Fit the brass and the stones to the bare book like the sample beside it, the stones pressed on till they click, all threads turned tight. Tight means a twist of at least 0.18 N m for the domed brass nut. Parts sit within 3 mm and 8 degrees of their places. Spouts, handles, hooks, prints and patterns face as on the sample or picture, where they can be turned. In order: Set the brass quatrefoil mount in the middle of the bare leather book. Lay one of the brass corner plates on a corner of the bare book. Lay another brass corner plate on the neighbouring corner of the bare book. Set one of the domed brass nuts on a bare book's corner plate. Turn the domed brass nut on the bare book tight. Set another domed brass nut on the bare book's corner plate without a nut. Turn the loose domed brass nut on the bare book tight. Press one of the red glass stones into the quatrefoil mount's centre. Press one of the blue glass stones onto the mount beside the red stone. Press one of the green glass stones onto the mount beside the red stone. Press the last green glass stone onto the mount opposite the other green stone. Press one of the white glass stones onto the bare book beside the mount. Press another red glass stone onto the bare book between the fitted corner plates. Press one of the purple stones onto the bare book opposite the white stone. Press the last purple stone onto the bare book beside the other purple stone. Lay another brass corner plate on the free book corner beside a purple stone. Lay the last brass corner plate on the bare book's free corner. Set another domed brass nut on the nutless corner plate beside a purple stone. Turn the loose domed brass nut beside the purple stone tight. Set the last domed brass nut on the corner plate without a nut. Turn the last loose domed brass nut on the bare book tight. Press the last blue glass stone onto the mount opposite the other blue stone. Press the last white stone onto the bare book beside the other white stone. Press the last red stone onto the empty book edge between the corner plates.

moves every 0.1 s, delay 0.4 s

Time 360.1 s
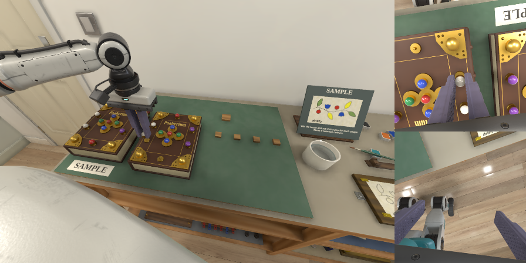C546 R597554249500600500580500440128e622512183 L455602338499600500401500517018e387540306 E527546

hold
L500501500
L500503500
L500504500
L500504500
L500505499
L500505499
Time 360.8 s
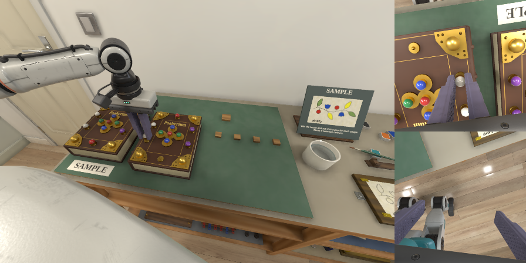C546 R597554249500600500580500440128e622512183 L455603338500600500401500517018e387540305 E527546

L500504500
hold
hold
L500504500
L500507500
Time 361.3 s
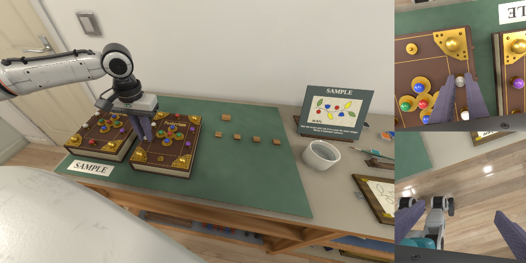C546 R597554249500600500580500440128e622512183 L455606338500600500401500517018e387541305 E527546

L500508500
hold
L500503500
L500498500
L500497500
hold
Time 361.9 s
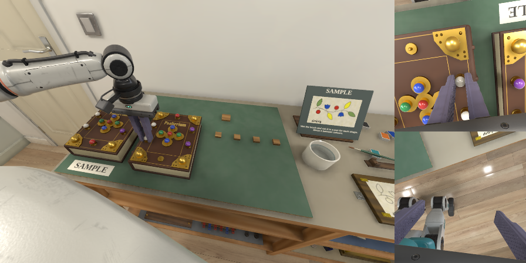C546 R597554249500600500580500440128e622512183 L455606338500600500401500517017e387541306 E527546

hold
hold
L500500500
hold
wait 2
L500500500500500500511
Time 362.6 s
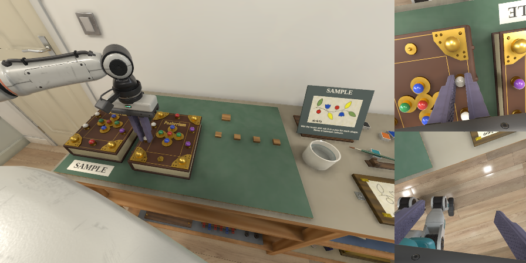C546 R597554249500600500580500440128e622512183 L455606338500600500401500517017e387541305 E527546

hold
hold
hold
hold
hold
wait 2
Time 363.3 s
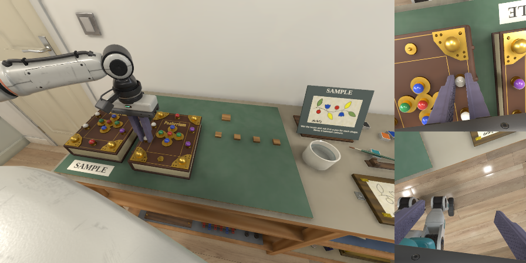C546 R597554249500600500580500440128e622512183 L455606338500600500401500517028e387541305 E527546

L500490500
L500480502
L498477510500499500500
L494481522500497500505
L490489539500495500500
L486497553500493500500
L484500561500492500500
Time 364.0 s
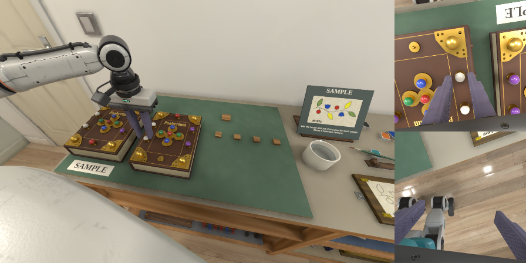C546 R597554249500600500580500440128e622512183 L454599340500600500401500516028e388540306 E527546

L483500563501492500500
L484500564501492500500e528496521
L484501562501492500500e534495524
L485504555502492501500e534497521
L488511544502494501500
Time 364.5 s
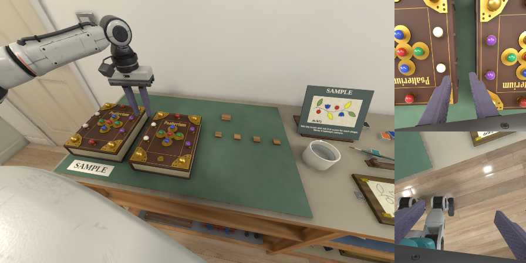C546 R597554249500600500580500440128e622512183 L447596368501600499400501503033e396539314 E527546

L493525527502497501500
L497537513
L498535505501499501500
L499525502
L500512500501500500500
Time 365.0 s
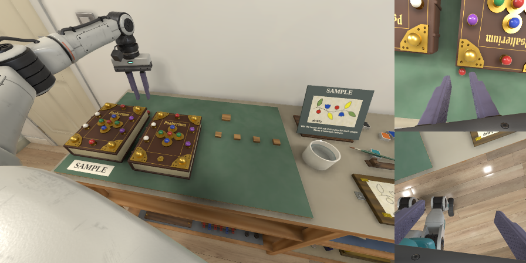C546 R597554249500600500580500440128e622512183 L440602393501600499400501492033e413539324 E527546

L500503500
hold
hold
L501507499
L501514498
